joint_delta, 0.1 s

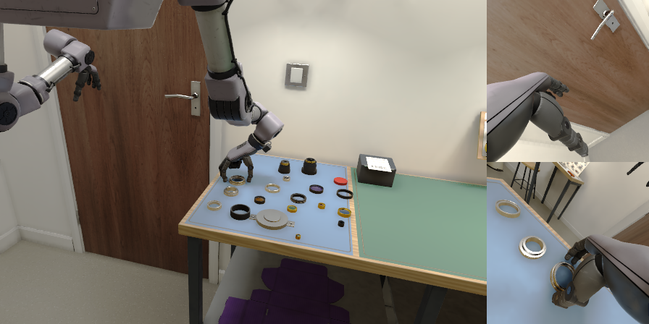R joints 21 3 55 39 -87 -110, 437 -208 15, 0 0 -100, -21 98 0, 68, tips 16 5 124, 24 88 125, 5 89 125, -11 40 67, -27 38 60. L joints -13 8 128 -11 -68 2, 419 353 271, 17 30 -94, -98 -2 -18, 96, tips 15 12 123, 26 -105 124, 5 -106 125, -16 -106 122, -40 -102 103. Torso joints 717. Base. Camera -592 -474 544, 89 21 -40, 25 -97 5

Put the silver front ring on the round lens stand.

R500500500499500500499t499502500i500500500m500499500r500499499l500500500 B500500500
